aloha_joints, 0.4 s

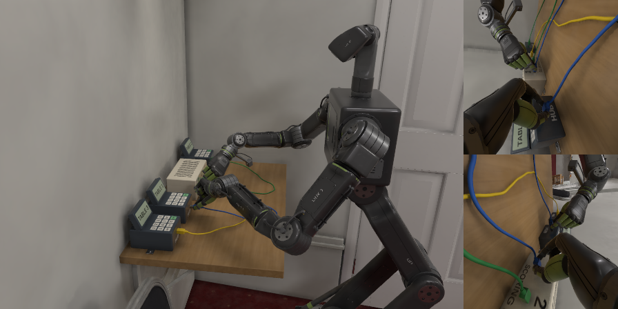R joints 27 43 -35 95 77 -46 -93, 546 -187 52, 70 6 -72, -9 100 0, 3, tips 16 34 124, 16 59 125, 7 45 63, -10 43 56, -22 42 50. L joints 36 21 -51 94 42 -41 -54, 547 -16 53, 69 -8 -72, 0 99 -11, 4, tips 16 -32 124, 17 -58 126, 6 -45 63, -10 -43 56, -22 -42 51. Torso joints 435. Base. Camera 297 1283 757, 9 -93 -36, -99 -10 1
[0.622, 0.370, -0.897, 1.632, 0.727, -0.714, -0.942, 0.04, 0.016, -0.032, 0.124, 0.017, -0.058, 0.126, 0.006, -0.045, 0.063, -0.010, -0.043, 0.056, -0.022, -0.042, 0.051, 0.479, 0.753, -0.603, 1.661, 1.351, -0.804, -1.616, 0.03, 0.016, 0.034, 0.124, 0.016, 0.059, 0.125, 0.007, 0.045, 0.063, -0.010, 0.043, 0.056, -0.022, 0.042, 0.050, 0.435, 0.000, 0.000, 0.000]

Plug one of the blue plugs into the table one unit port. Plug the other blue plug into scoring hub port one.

[0.638, 0.375, -0.908, 1.620, 0.766, -0.707, -0.970, 0.00, 0.019, -0.047, 0.119, 0.019, -0.041, 0.119, 0.006, -0.045, 0.063, -0.010, -0.043, 0.056, -0.022, -0.042, 0.051, 0.483, 0.749, -0.604, 1.653, 1.351, -0.803, -1.621, 0.00, 0.015, 0.048, 0.119, 0.019, 0.044, 0.119, 0.007, 0.045, 0.063, -0.010, 0.043, 0.056, -0.021, 0.042, 0.050, 0.435, 0.000, 0.000, 0.000]
